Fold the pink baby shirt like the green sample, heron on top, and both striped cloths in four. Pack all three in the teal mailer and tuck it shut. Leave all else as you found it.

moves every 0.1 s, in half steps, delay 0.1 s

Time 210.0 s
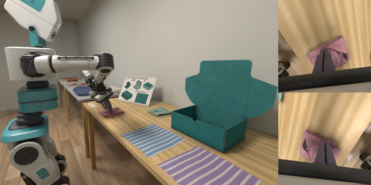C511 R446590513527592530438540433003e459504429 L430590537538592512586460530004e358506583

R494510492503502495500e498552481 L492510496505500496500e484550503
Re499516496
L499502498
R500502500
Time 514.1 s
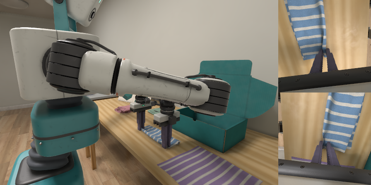C511 R533598408501600500584499555009e542517335 L503598456500600501416501445011e440517493

R500508497500500500497 L499506498498500501496
hold
L500508500498500501495
R502508496 L500508500498500501495
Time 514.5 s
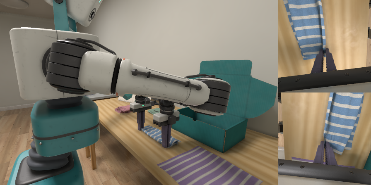C511 R533598408501600501584499555006e542517335 L503598455500600500416500445003e440517493

L498506501
hold
hold
hold
hold
hold
hold
R502510496
hold
hold
R502508496
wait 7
R502510496
hold
R502508496
hold
hold
hold
hold
hold
R502510496
hold
hold
R502508496
hold
hold
hold
hold
hold
R500510497
hold
R502508496
hold
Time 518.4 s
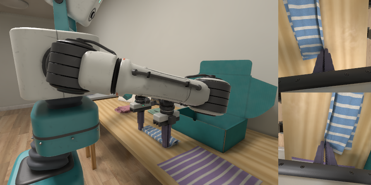C511 R533598408501600501584499555006e542517335 L503598455500600500416500445003e440517494

hold
hold
hold
hold
R502510496
hold
hold
R502508496
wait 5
R500510497
hold
hold
R502502496 L501498502501500502500
R503492497497502503500 L503488503
R507476499497502503490 L507468505
R511458504 L508454506
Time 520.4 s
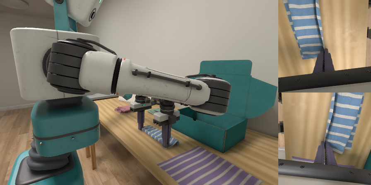C511 R534596408500600499584501554003e542516335 L504596456499600500416500445002e441515494

R515450509 L512450508
R519450513 L517450512
R523452515 L521452514
R524454517 L523454515
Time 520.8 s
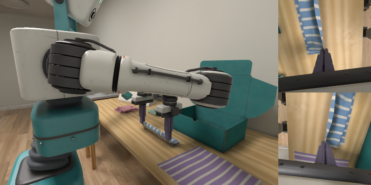C511 R537586410500600499584501554002e543511336 L507585458500600500416500445002e442510494

R524456517 L525456515
R525458518 L527458517
R528458518 L528458518
R528460518 L528460518
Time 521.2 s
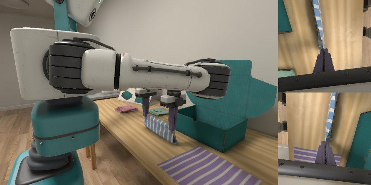C511 R543576414499600499584501554002e543506340 L513575461499600500416499445002e445505492

R531460519 L529460520
R529464520 L529462520502500499500
R523474515 L523472515
R515486509 L513486510
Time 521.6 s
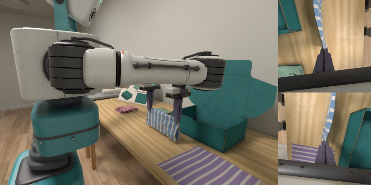C511 R549567418499600499584501554002e542502344 L519567465500600500416500445002e449502490

R507492505 L507494505
hold
hold
R500502500
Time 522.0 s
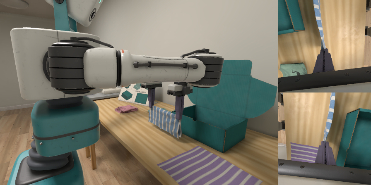C511 R550566419500600499584501554002e542501345 L520565466500600501416500445002e449501490

hold
hold
hold
hold
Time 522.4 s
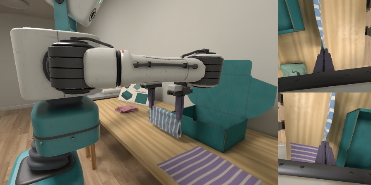C511 R550566419500600499584501554002e542502345 L520565466500600501416500445002e449501490

hold
hold
hold
hold
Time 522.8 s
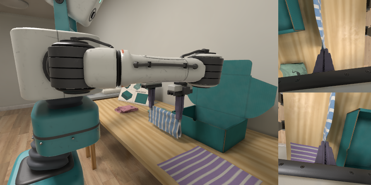C511 R550566419500600499584501554002e542502345 L520565466500600501416500445002e449501490

hold
hold
hold
hold
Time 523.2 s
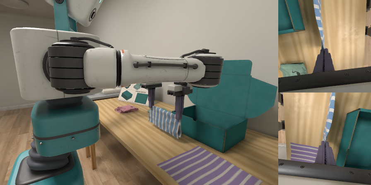C511 R550566419500600499584501554002e542502345 L520565466500600501416500445002e449501490

hold
hold
R493502495 L493504495
R482506491500498500500 L484510490
R469512481503498497500 L469516481500502497500
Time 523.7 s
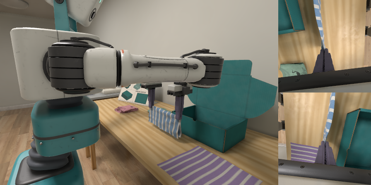C511 R549566418500600499584501554002e542502344 L519566465500600501416500445002e448502491

R457520473505500493500 L457522473503502495500
R453526468506500492500 L451526468505500493500
R453530468505500493500 L453530468504500492500
R455534470505500493500 L458534470504500492500
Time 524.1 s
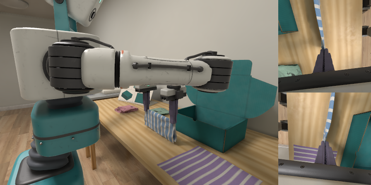C511 R540571413505600503583494555002e544505335 L510571460505600503416506446002e440505495

R459536472505500493500 L459538472505500493500
R462540472505500493500 L460540473505500493500
R463544474505500493500 L461542475505500493500
R464548475503500495500 L463546476503500495500
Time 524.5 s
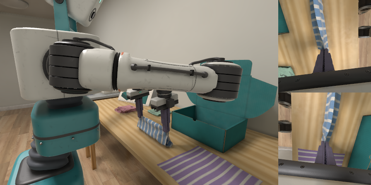C511 R531580407511599507583487554002e544509329 L501580454511599507417513447002e435509497

R467548478503500495500 L468550477503500495500
R471552480 L472554482
R476554483 L475552485e493522498
R483542488 L481540490e496514498
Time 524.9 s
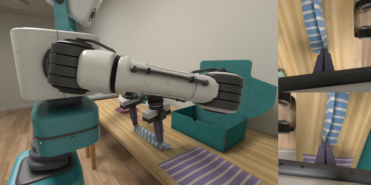C511 R524591402514599509583483554002e543516327 L494591449514599509417517447002e433515497

R489526493 L491526495
R496512498 L496514498
hold
hold
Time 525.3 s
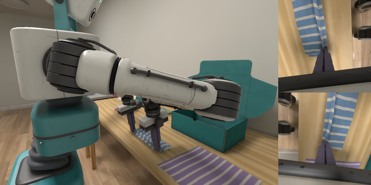C511 R522596401514599509583483554002e543518327 L492596448514599509417517447002e433516497

hold
R500492497502500496500 L500490500502500496500
R499482498505500491500 L499480498505500491500
R493478495509500485500 L496478495510498487500
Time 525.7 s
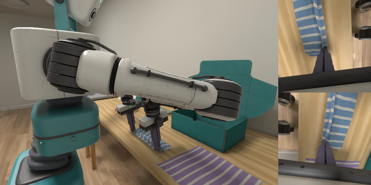C511 R522595401516598510582481554002e543517327 L492595448516598510417519447002e433516497

R490482490510502481500 L491480492512498483500
R484492487514500479500 L481490487515500480500
R477502485515500477500 L476502483516500479500
R473510483512500483500 L475512482512500483500
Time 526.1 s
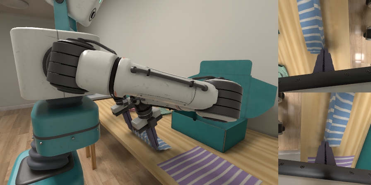C511 R518592398532592520577462550002e542519326 L488592445532593521422538450002e432518497

R475514485508500491500e495518507 L476516483507500489500
R481514490503500495500 L481514487503500495500
R488512492 L488510492
R493506495500500500500 L495506497
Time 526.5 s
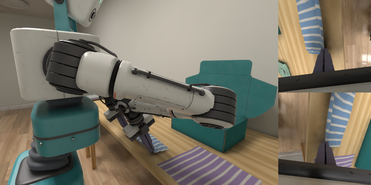C511 R514595395537590524575456549002e541522328 L484594443537590524425544451002e432523496

R499502498 L499502498
hold
hold
L500500500502500499500
R500500500500500500524 L500500500502500499523
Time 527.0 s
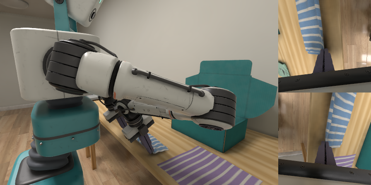C511 R513595395537590524575456549002e541523327 L484595442537590524425544451002e432523495

R501496502 L501498502
R501494502500500500535 L501496502500502500535
R492488494498500504500 L491490495497502503500
R480484485495500507532 L480484485495500507534
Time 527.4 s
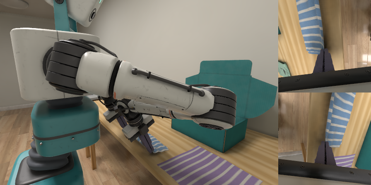C511 R513594395537590524576456549021e542522327 L483594442537590524424544452019e432522496

R479480486493500511500 L480480482495500509500
R484478490492500512500 L486478486492500512500
R492476494490500513500 L492476491490500513500
R496472498490500513500 L497472497491500515500
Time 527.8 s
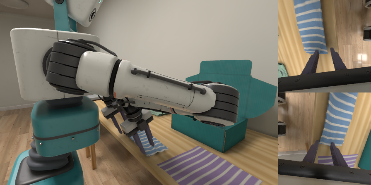C511 R509589393529594519579465551042e543519326 L480589439530594519421535449042e432519496

R503470503490500516500 L503470500490500516500e504468505
R508468504488500517508 L507468502488498517508e502462509
R509474505490500513500 L507476502491500515500e504474505
R507484505495500509500 L506484501495500509500
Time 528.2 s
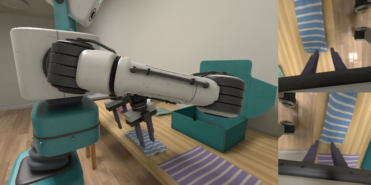C511 R510582393517598511582479553042e544513326 L480583439518598512418522447042e433513498

L503492500
R501498502498500501500 L501498502498500501500
hold
hold
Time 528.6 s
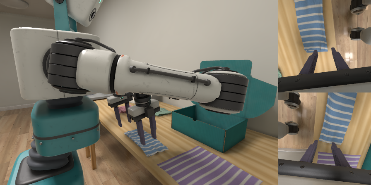C511 R511581394514599509583483554050e544512326 L481581439515598510417518447050e433512498

hold
hold
R506500498 L503498500500496500500
R513496494498500501508 L506496501497490500510
R524492491498500504500 L510494500494482502500
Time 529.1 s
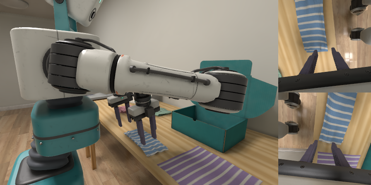C511 R512581393514599509583483554050e544512324 L481581439515598510419518445050e433512498

R534490488497500505514 L513494500493476504516
R538490487497500505500 L516494500493472504500
R537490488497500505509 L517494499493470504506
R535492489497500505500 L516496497494470505500
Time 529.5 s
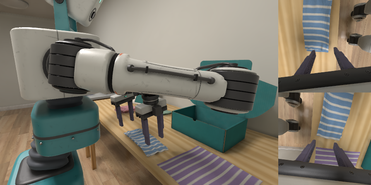C511 R519579391510599507583488554069e544510317 L484580439511599507430512429072e435513497

R534492491497500505505 L517496496495472504505
R534492491497500503500 L517496496497472503500
R532492492497500503506 L517498496496470501500
R529494494497500503500 L517498496494470502500
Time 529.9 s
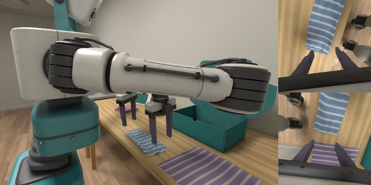C511 R525577389507600505583492554074e544508314 L488579438507600505445508417077e438513495

R526496497497500503505 L517500496496472501505
R524496498498500504500 L518500493497472503500
R524496498500500503506 L518500493497470503500
R523498499498500501500 L519502492498470501500
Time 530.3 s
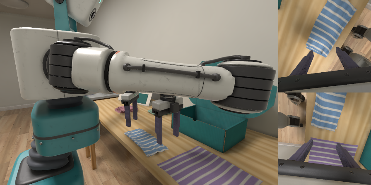C511 R532576388504600503584495555091e543507311 L492579437504600503468504405082e442515493

R521498501498500501506 L521504491498470501500
R520496502498500501500 L521504488497470500500
R520498502498500501506 L521504488497472500500
R518498503498500501500 L521506488498472501500
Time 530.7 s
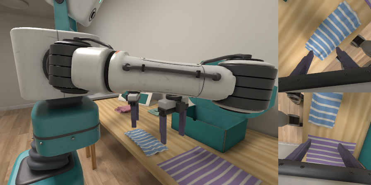C511 R537575387502600502584497555103e544507312 L496579435502600502491502400082e446516490

R520498502498500501500 L523508487498470501500
R520498502498500501500 L523508484498470501500
R517498502 L521508485498470501500
R518500503498500501500 L521510485500470500500
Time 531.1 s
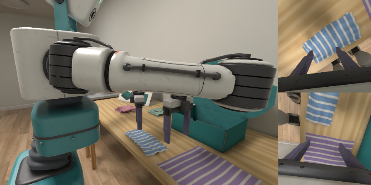C511 R541575388501600501584499555103e544507312 L501581432501600501511501401082e450518487

R518500503500500503507 L523512484500470500508
R520500502 L522516482499470498500
R520500502 L522522482499470498500
R519500505 L520538484500472500500
